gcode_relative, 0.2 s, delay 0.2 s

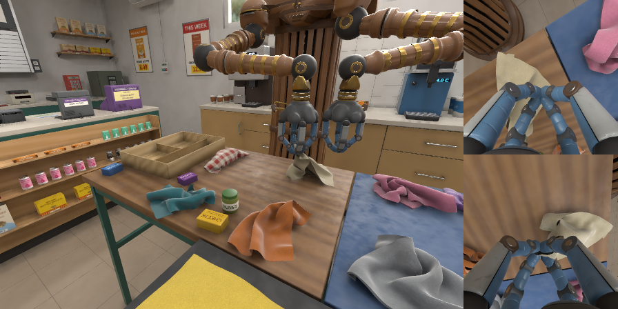R 520 184 126, 1 0 -100, -51 86 0, 6, tips 0 -12 176, 10 -1 174, -1 13 174, -14 0 175. L 415 312 123, 0 0 -100, -28 96 0, 2, tips 0 12 175, 10 1 175, 0 -10 175, -10 1 175. Base. Camera 1256 401 391, -77 -53 -36, -56 83 -2

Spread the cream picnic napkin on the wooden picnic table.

T1 G91 G1 X-0.7 Y-16.9 Z13.4 A0.3 B-0.2 C-2.7 S0.0
T2 G91 G1 X8.4 Y-8.7 Z14.6 A0.0 B0.0 C-1.3 S0.0
T2 M100 (thumb) 0.0 -3.2 -0.8
T2 M100 (index) -2.8 0.6 0.1
T2 M100 (middle) 0.0 3.0 -0.7
T2 M100 (ring) 2.8 -0.4 0.1
